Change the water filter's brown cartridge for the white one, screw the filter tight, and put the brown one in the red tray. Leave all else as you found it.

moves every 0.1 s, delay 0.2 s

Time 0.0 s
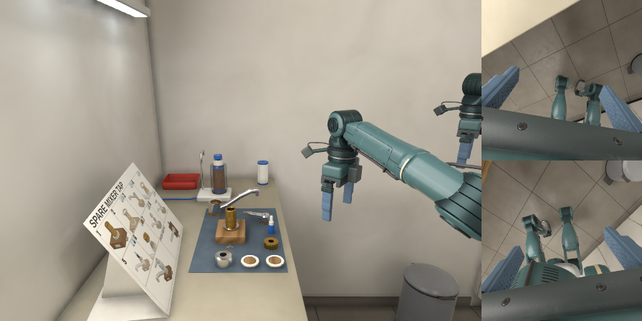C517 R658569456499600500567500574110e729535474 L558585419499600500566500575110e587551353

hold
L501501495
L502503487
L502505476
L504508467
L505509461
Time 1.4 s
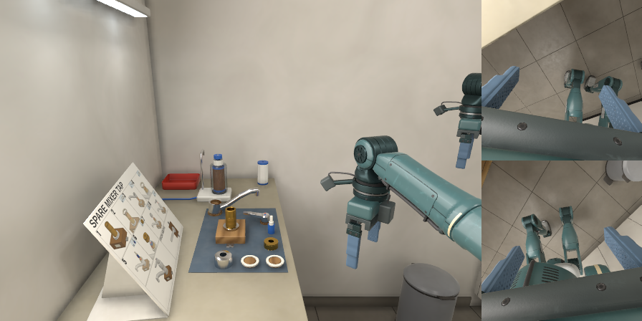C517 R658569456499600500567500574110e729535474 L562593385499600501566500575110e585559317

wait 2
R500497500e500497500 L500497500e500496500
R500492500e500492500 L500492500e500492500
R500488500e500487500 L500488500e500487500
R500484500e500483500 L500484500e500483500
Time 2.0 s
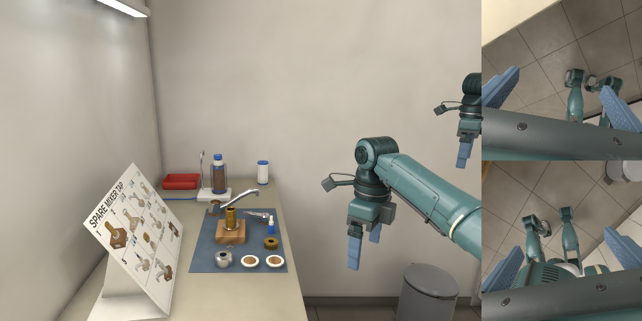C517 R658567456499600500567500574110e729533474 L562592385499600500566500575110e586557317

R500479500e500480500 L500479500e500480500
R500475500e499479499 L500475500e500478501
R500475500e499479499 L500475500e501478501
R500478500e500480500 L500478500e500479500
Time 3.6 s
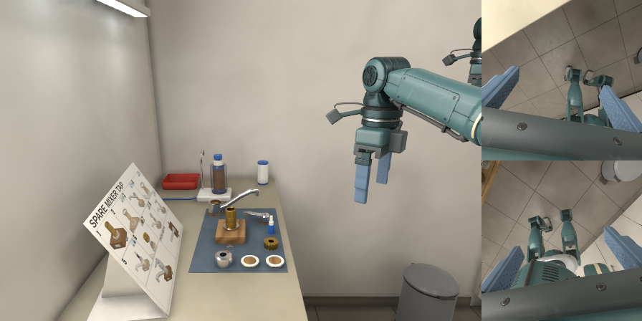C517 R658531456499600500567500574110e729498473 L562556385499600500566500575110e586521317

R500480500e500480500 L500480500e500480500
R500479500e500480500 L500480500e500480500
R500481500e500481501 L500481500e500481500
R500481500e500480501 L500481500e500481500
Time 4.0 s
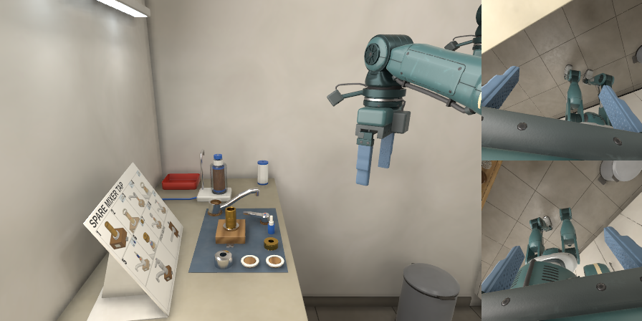C517 R658522456499600500567500574110e729489473 L562547385499600500566500575110e586512317

R500481500e500480500 L500482500e500481499
R500484500e501481501 L500484500e500481499
R500488500e501483501 L500487500e499483499
R500493500e501490501 L500493500e499491499
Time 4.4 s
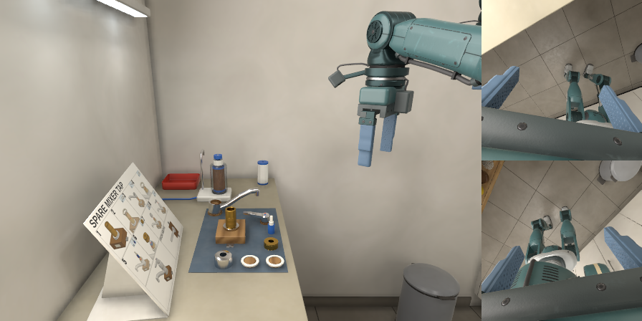C517 R658514456499600500567500575110e729480474 L562538385499600500566500575110e586503317

hold
hold
hold
hold
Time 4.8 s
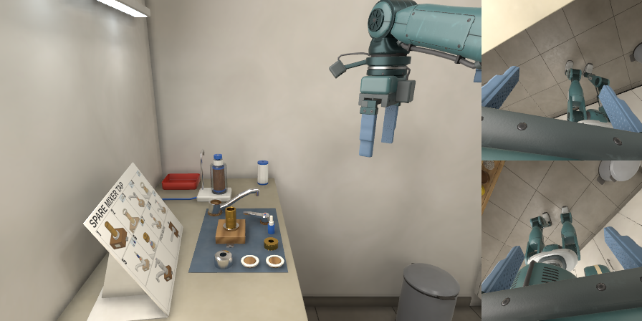C517 R658511456499600500567500574110e729478474 L562536385499600500566500575110e585501317

L500499500
B504500498
B511501495
B519502491
B525503488
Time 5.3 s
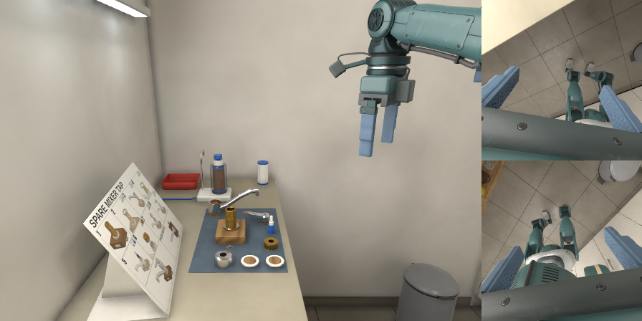C517 R658511457499600500567500574110e728478475 L561535386499600500567500575110e583501319

B531503485
B538504483
B543504480
B548504478
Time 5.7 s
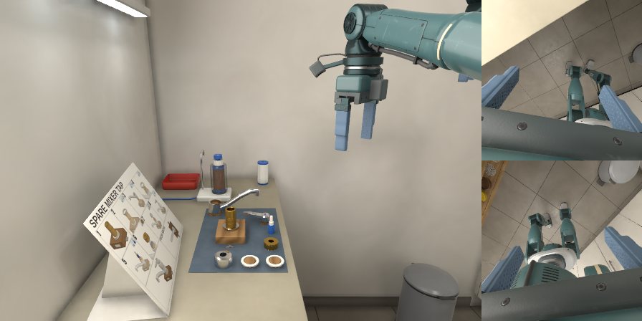C517 R651511465499600500570500571110e722478481 L552536399499600501570500572110e570501332

B553504475
B557505473
B560505471
B564505470
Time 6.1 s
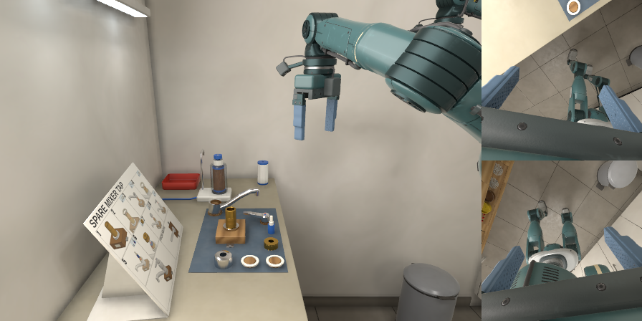C517 R640511482499600500575500566110e711478493 L536536423499600500575500567110e548501356

B566505469
B568506468
B569506468
B570506467
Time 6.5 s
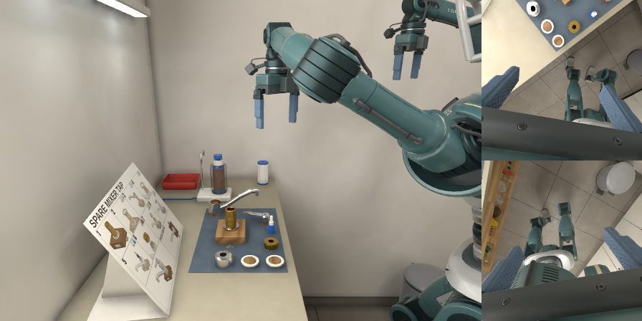C517 R627511505499600500581500559110e699478509 L518536456499600500581500559110e524501388

B570505467
B570505467
B569505468
B565506469
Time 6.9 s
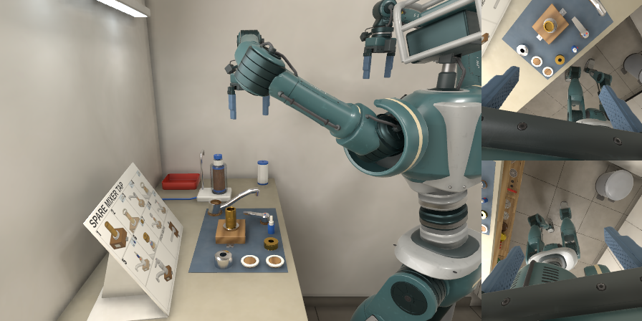C517 R616511531499600500587500550110e688478528 L503536493499600501586500551110e501501425

B562505470
B559505472
B556505474
B551505476
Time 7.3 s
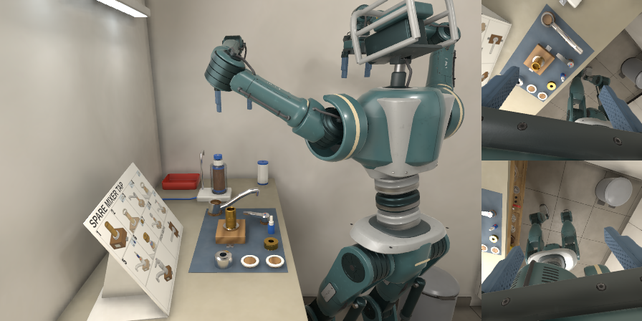C517 R608511555500600500591500542110e679478545 L491536529499600501591500542110e484501461

B546504478
B541504481
B535503484
B529503486
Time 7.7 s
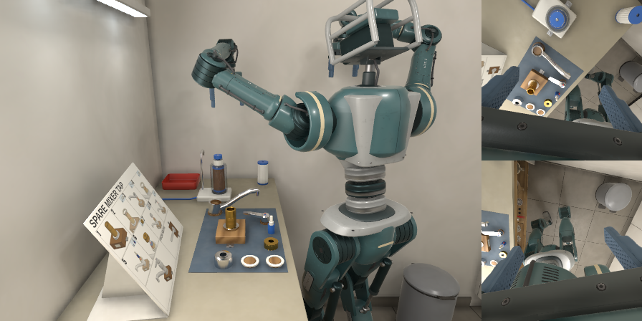C517 R604511575500600500594500535110e674478559 L485536557499600500594500535110e473501488

B523502489
B516502492
B509501496
hold
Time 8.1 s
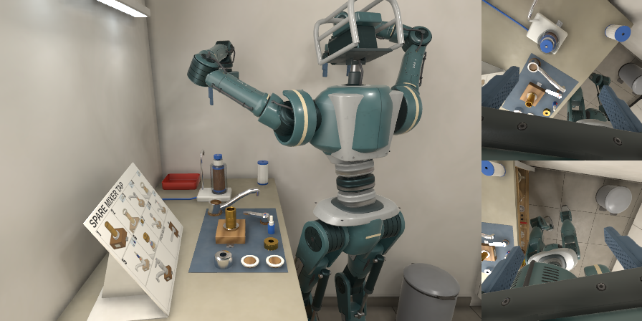C517 R602511586500600500595500531110e672478566 L483536573499600500595500532110e469501502

hold
hold
hold
hold
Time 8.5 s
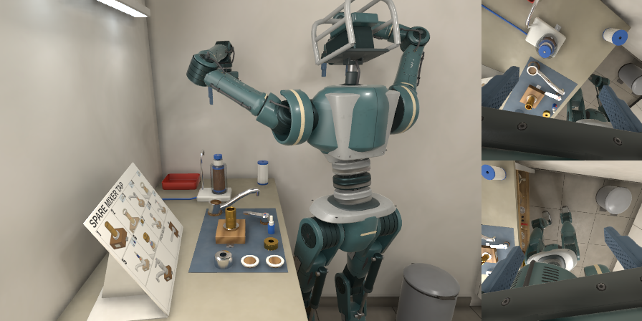C517 R602511587500600500595500531110e672478566 L483536574499600501595500531110e468501503

L498508498500502500495
L496518496500504500484
L494528494500506500500
L492535493500507500483
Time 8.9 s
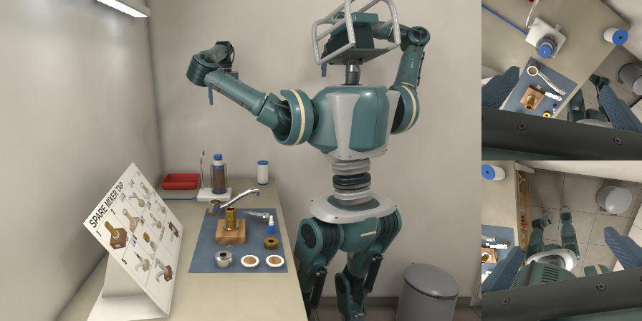C517 R602511587500600500595500531110e672478566 L482538574499600501596500529104e467503502

L491540492500508500500
L490542491500509499485
L490543491499509499500
L491542491499508500487
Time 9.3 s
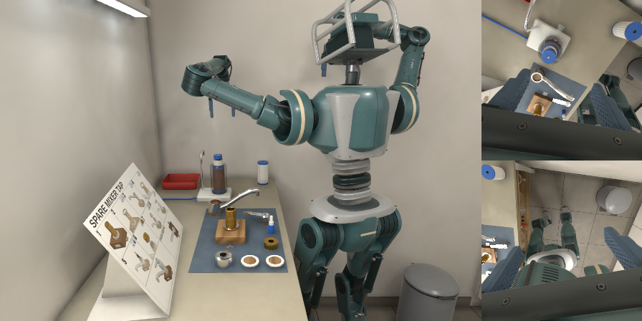C517 R602511587500600500595500531110e672478566 L479554571499600501598500518078e462513497

L492540491500508500500
L492535492500508500495e494523491
L494527494500506500500
L496518497500503500500
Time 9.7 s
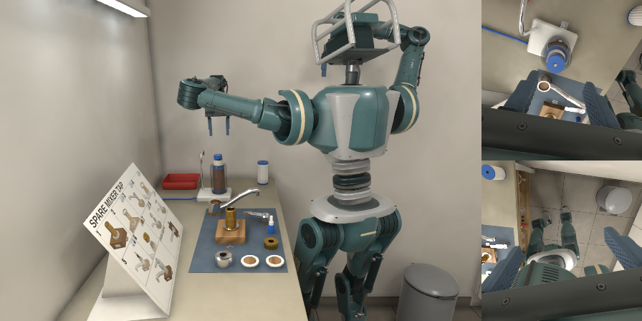C517 R602511587500600500595500531110e672478566 L475573567500600500600500505057e459523493

L498508499
hold
hold
hold
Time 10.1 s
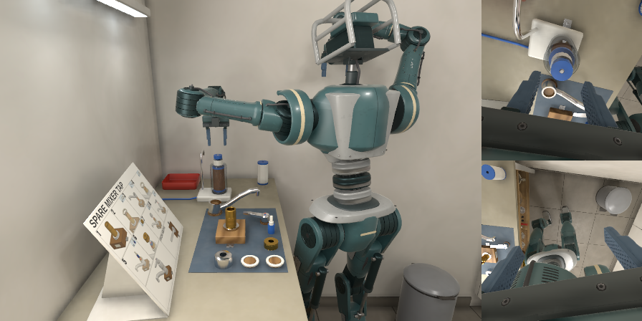C517 R602511587500600500595500531110e672477566 L473579566500600500600500500056e459526492

L500508499500501500497
L501518499500501500494
L500525499
L500527499e498512498
L501523499
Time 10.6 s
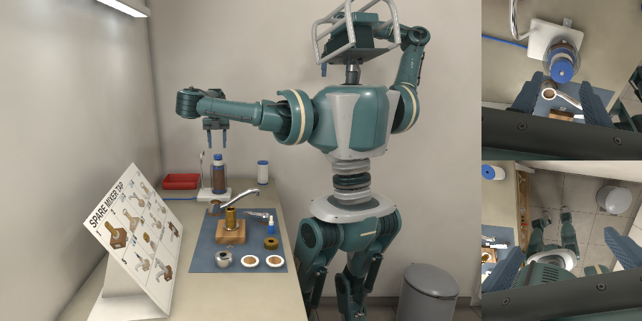C517 R602511587500600500595500531110e672477566 L473585565500600500600500500050e458527492

L501517499
L500509500
L500503500500499500497
hold
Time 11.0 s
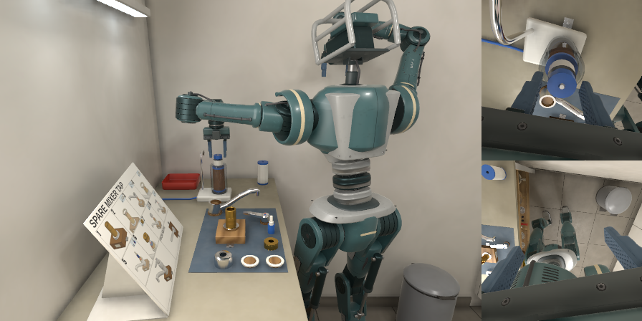C517 R602511587500600500595500531110e672478566 L473594565500600500600500500050e458531492

L500499500500500500460
L500499500500500500460
L500500500500500500461
hold
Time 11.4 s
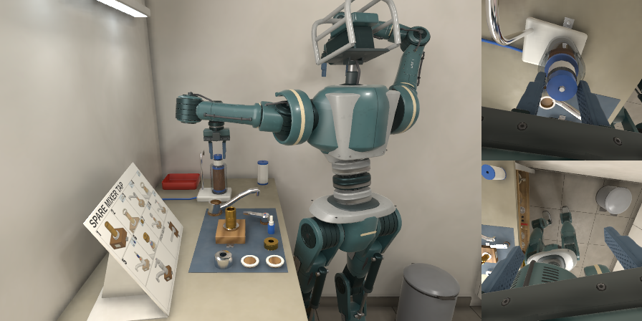C517 R602511587500600500595500531110e672478566 L473594565500600500600500500038e458531492

hold
hold
L500500500500477500500
L500500500500454500500
L500500500500447500500e500499499
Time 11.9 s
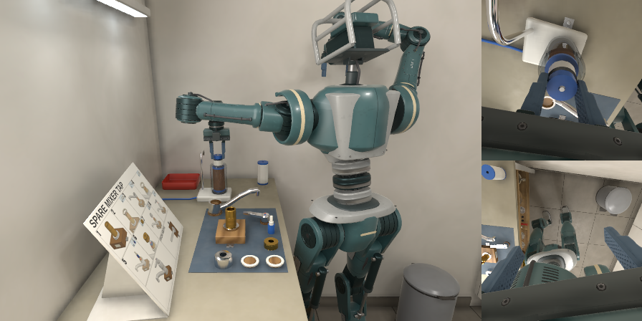C517 R602511587500600500595500531110e672478566 L473594565500600500599500514037e458531492

L500500500500446501500
L500500500499446501500
L499500500499447501500
L499500500499446501500e501496502
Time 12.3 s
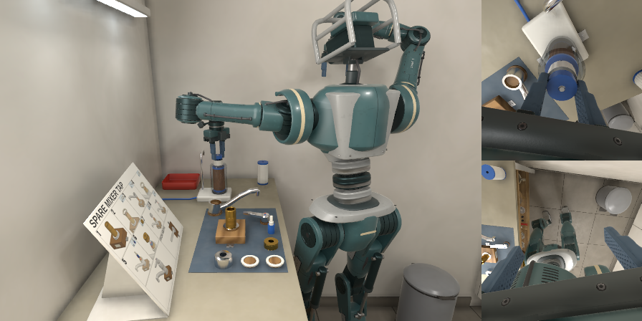C517 R602511587500600500595500531110e672477566 L473594565501600500557499582037e458531492

L499500499499446501500
L499500499498446501500
L499500499498446500500
L499500499498445500500
